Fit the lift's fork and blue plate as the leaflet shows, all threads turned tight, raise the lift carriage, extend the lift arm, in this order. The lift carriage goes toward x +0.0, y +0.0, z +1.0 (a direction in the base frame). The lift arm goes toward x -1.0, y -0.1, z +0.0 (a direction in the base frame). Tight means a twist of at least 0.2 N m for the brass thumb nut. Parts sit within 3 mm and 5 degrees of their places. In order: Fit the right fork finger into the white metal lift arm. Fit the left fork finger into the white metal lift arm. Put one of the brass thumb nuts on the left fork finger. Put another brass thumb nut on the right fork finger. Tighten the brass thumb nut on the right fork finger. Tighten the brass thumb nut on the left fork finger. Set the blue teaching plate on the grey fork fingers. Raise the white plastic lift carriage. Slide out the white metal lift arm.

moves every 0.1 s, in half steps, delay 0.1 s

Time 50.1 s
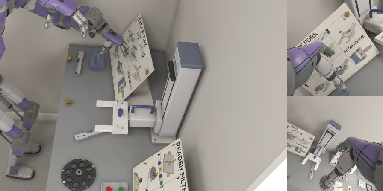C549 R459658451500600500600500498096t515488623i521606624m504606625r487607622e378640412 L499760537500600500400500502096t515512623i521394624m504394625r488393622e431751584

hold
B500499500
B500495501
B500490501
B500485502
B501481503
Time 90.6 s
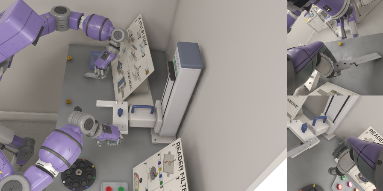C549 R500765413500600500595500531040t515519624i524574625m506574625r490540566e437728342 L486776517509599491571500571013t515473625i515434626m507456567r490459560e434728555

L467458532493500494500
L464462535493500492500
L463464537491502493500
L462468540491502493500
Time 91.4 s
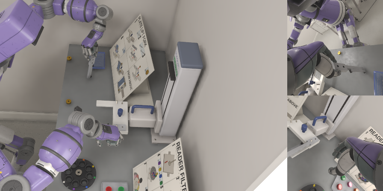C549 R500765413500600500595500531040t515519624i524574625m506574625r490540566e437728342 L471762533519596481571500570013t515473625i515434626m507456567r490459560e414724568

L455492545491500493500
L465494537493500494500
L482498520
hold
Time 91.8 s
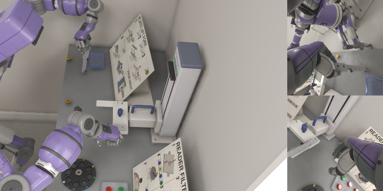C549 R500764413500600500595500531040t515519624i524574625m506574625r490540566e437728342 L464760541524594476571500570013t515473625i515434626m507456567r490459560e402723573

hold
hold
hold
hold
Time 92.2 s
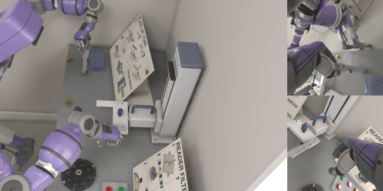C549 R500765413500600500595500531040t515519624i524574625m506574625r490540566e437728342 L464761541524594476571500570013t515473625i515434626m507456567r490459560e401723573

L499500498
hold
hold
hold
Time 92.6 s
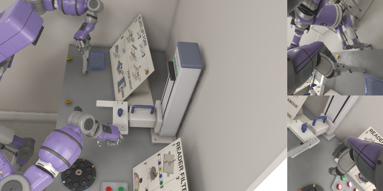C549 R500765413500600500595500531040t515519624i524574625m506574625r490540566e437728342 L463761540524594476571500570013t515473625i515434626m507456567r490459560e401723573

L502486499500498500500
L505476496500492500500
L514478491500480500500
L520490486500468500500
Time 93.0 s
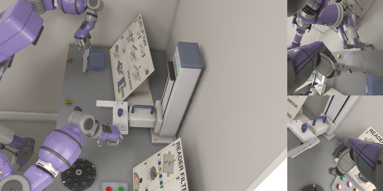C549 R500765413500600500595500531040t515519624i524574625m506574625r490540566e437728342 L464758540525594477568500573013t515473625i515434626m507456567r490459560e401723573

L526496484500460500500
L528498483500456500500
L529498481499456498500
L529500481499458498500
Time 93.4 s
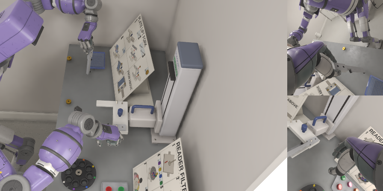C549 R500765413500600500595500531040t515519624i524574625m506574625r490540566e437728342 L470757537530594485545500589013t515473625i515434626m507456567r490459560e400723573

L529500481499458498500
L528500483500458500500
L528498483500456500500
L529498481499458498500
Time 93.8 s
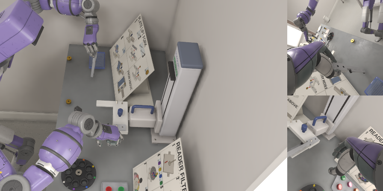C549 R500765413500600500595500531040t515519624i524574625m506574625r490540566e437728342 L476757533533594495516499599013t515473625i515434626m507456567r490459560e398723574

L531498480499458498500
Re499500498 L531500480499458498500e500492500
L531500480500456500500
L530498482499456498500
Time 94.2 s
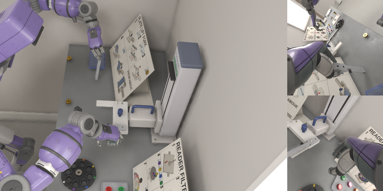C549 R500765413500600500595500531040t515519624i524574625m506574625r490540566e437728342 L482757530533594505486500599013t515473625i515434626m507456567r490459560e397723574

L530498482499456498500
L532498482499458498500
L531500480500458500500
L531500480500456500500
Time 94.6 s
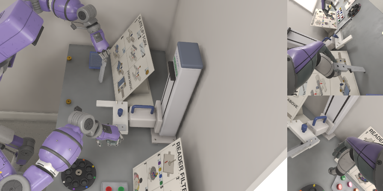C549 R500765413500600500595500531040t515519624i524574625m506574625r490540566e437728342 L488757526531594515457500590013t515473625i515434626m507456567r490459560e399722573

L532500482500456500500
L530500482499462498500
L521508488499472498500
L511516494502484499500
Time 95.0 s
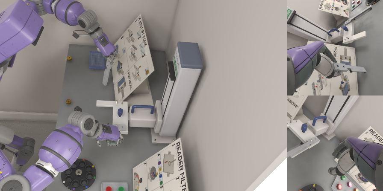C549 R500765413500600500595500531040t515519624i524574625m506574625r490540566e437728342 L494757523525594523433500574013t515473625i515434626m507456567r490459560e406722571

L500520496508494493500
L497518497514498486500
L495516498517500483500
L497514497515500484500
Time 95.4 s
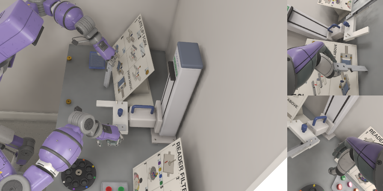C549 R500765413500600500595500531040t515519624i524574625m506574625r490540566e437728342 L495761522530591530429500571013t515473625i515434626m507456567r490459560e407722571

L496512495509500490500
L493510492
L486506486502500499500
L480506480
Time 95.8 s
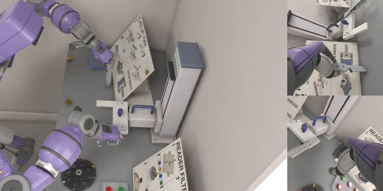C549 R500765413500600500595500531040t515519624i524574625m506574625r490540566e437728342 L494763522535587535429500571013t515473625i515434626m507456567r490459560e405723571

L472508472497500503500e498494501
L466510466494500507500
L461512464491500510500
L460516462491500510500
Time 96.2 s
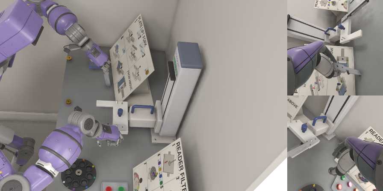C549 R500765413500600500595500531040t515519624i524574625m506574625r490540566e437728342 L488764515533588533429500571013t515473625i515434625m507456567r490459560e405723572

L462520461489500511500
L464524460490502512500
L465528464488502513500
L466534466486500514500
